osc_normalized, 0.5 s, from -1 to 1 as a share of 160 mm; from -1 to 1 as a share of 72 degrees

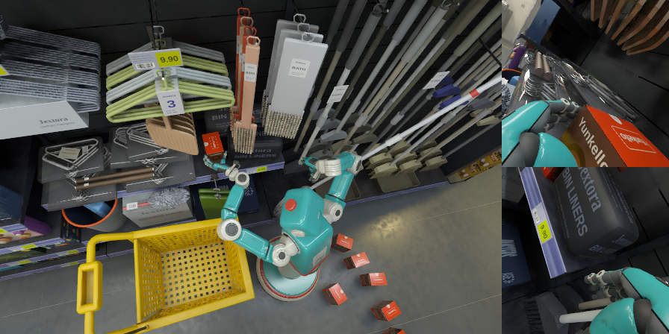R 279 -152 867, 0 0 -100, 100 0 0, 63, tips 10 -8 81, 14 69 82, 3 70 83, -8 70 80, -19 69 68. L 560 119 878, 93 -37 0, -37 -93 0, 63, tips 11 15 77, 14 -73 79, 3 -76 78, -8 -81 74, -19 -77 61. Camera 81 389 1880, 31 -32 -90, -62 -79 7

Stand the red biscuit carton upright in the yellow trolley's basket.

[0.001, -0.006, 0.000, 0.000, 0.000, 0.000, -1.00, 0.000, 0.000, 0.000, 0.000, 0.000, 0.000, 0.000, 0.000, 0.000, 0.000, 0.000, 0.000, 0.000, 0.000, 0.000, 0.013, -0.011, 0.001, -0.003, -0.006, -0.001, -1.00, -0.006, 0.033, -0.016, 0.000, -0.030, -0.011, 0.000, -0.012, -0.002, 0.001, 0.020, 0.015, 0.000, 0.013, 0.013]
